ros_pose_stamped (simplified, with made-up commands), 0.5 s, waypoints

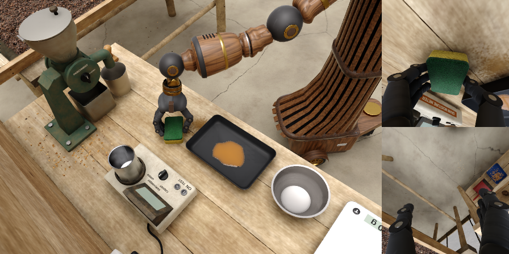R 700 -236 174, 0 0 -100, 0 100 0, 126, tips 0 -75 145, 23 74 147, 0 74 147, -23 74 147. L 732 450 29, 14 31 -94, -99 8 -12, 60, tips 0 40 145, 23 -37 147, 0 -37 147, -23 -37 147. Camera 599 1013 841, 7 -57 -82, -99 4 -12
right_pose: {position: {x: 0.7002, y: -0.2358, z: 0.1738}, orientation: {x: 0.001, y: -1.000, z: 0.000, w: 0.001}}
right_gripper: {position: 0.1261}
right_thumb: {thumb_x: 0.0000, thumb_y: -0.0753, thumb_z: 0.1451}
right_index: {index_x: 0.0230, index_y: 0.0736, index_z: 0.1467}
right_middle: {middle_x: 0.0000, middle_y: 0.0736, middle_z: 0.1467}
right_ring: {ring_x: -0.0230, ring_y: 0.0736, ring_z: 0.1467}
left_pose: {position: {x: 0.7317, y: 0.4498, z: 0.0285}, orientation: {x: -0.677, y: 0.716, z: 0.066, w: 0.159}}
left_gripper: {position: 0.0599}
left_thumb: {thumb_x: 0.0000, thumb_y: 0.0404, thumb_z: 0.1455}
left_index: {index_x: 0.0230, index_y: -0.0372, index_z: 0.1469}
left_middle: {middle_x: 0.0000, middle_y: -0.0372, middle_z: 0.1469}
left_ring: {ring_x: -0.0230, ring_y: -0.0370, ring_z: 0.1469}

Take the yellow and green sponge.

right_pose: {position: {x: 0.6999, y: -0.2352, z: 0.1741}, orientation: {x: 0.000, y: -1.000, z: 0.000, w: 0.000}}
left_pose: {position: {x: 0.7315, y: 0.4495, z: 0.0281}, orientation: {x: -0.676, y: 0.716, z: 0.066, w: 0.159}}
left_gripper: {position: 0.0422}
left_thumb: {thumb_x: 0.0000, thumb_y: 0.0361, thumb_z: 0.1445}
left_index: {index_x: 0.0230, index_y: -0.0340, index_z: 0.1468}
left_middle: {middle_x: 0.0000, middle_y: -0.0349, middle_z: 0.1468}
left_ring: {ring_x: -0.0230, ring_y: -0.0337, ring_z: 0.1467}
